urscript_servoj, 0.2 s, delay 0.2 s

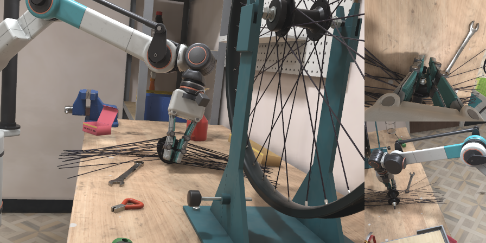R joints -15 50 109 -16 96 -117, 785 132 44, -3 -30 -95, -75 -63 22, 14. Torso joints 18. Camera 1303 -672 275, -52 84 -15, 84 54 10
servoj([-0.2641, 0.8804, 1.8964, -0.2838, 1.6707, -2.0399])
rq_move(225)
set_torso([0.018])

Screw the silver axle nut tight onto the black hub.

servoj([-0.3056, 1.1614, 1.7217, -0.4463, 1.9892, -2.1221])
rq_move(204)
